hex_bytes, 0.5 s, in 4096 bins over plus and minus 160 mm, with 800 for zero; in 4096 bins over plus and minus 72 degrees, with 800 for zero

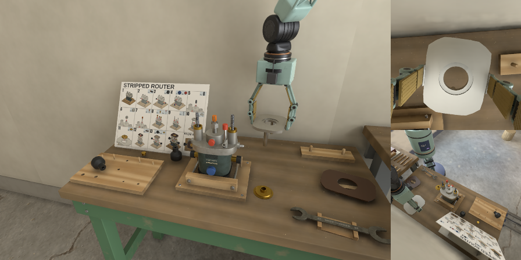R 275 387 805, 0 100 1, 87 1 -49, 121. Base. Camera 1276, -3 45 89, 100 6 0

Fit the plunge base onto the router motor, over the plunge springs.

65A72B1D885684A6865E7800800800
